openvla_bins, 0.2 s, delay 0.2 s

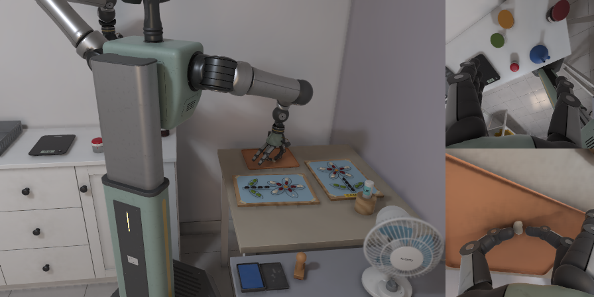R 243 57 1768, -10 92 38, -83 13 -54, 17, tips 0 -18 129, 23 103 129, 0 17 131, -23 103 129. L -514 -386 1706, -1 90 44, 91 19 -37, 126, tips 0 76 145, 23 -74 147, 0 -74 147, -23 -74 147. Base. Camera 839, 1 -90 -44

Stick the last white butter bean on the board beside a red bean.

128 128 128 128 128 128 35 128 128 128 128 128 128 128 128 128 128 128 128 128 128 128 128 128 128 255 128 128 128 128 128 128 128 128 128 128 128 128 128 128 128
